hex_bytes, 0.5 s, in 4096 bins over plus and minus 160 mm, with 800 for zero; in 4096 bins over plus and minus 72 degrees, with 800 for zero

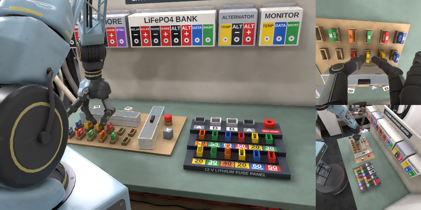R -261 471 937, -6 100 1, -95 -6 29, 15, tips 0 -21 176, 30 125 157, 0 18 178, -30 124 157. Camera 527, -3 41 91, 100 6 0

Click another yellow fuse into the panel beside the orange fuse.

8077FD841800800800E8B80080F8018008008008007EB801800800800
